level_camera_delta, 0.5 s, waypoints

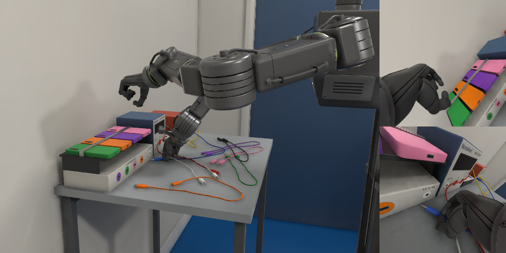R -89 436 1254, -31 95 -3, -19 -4 98, 0, tips 15 31 90, 16 44 92, 5 37 54, -8 35 49, -18 34 44. L -169 187 1039, -34 91 24, 75 42 -51, 6, tips 14 -26 90, 15 -52 91, 5 -36 62, -8 -34 56, -18 -33 50. Base. Camera 1255, 0 24 97, 100 -1 0

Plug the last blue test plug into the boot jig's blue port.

R532448526511471478500t500502499i501496498m500500502r499500502l500500501 L500500500500500500501t500500500i500500500m500500501r500499500l500500500 B500500500
